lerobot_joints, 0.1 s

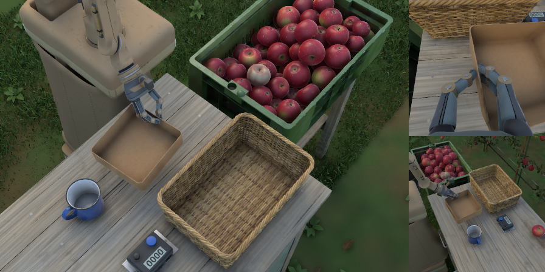R joints 31 19 144 -25 -36 108, 389 -117 279, 72 -8 -69, -6 -100 6, 0, tips 0 -5 122, 10 6 124, -10 7 123. Torso joints 483. Camera 993 -623 1436, -35 40 -85, 75 66 1
{"j1.pos": 30.7, "j2.pos": 19.2, "j3.pos": 143.8, "j4.pos": -25.5, "j5.pos": -36.2, "j6.pos": 107.9, "grip.pos": 0, "thumb_x.pos": 0.0, "thumb_y.pos": -5.4, "thumb_z.pos": 122.0, "index_x.pos": 9.7, "index_y.pos": 6.4, "index_z.pos": 124.1, "middle_x.pos": -9.7, "middle_y.pos": 7.0, "middle_z.pos": 122.9, "t1.pos": 483.3}

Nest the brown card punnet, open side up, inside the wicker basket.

{"j1.pos": 29.4, "j2.pos": 16.6, "j3.pos": 144.1, "j4.pos": -24.4, "j5.pos": -34.3, "j6.pos": 108.2, "grip.pos": 0, "thumb_x.pos": 0.0, "thumb_y.pos": 7.6, "thumb_z.pos": 115.8, "index_x.pos": 9.7, "index_y.pos": -6.6, "index_z.pos": 118.1, "middle_x.pos": -9.7, "middle_y.pos": -3.9, "middle_z.pos": 117.9, "t1.pos": 483.3}
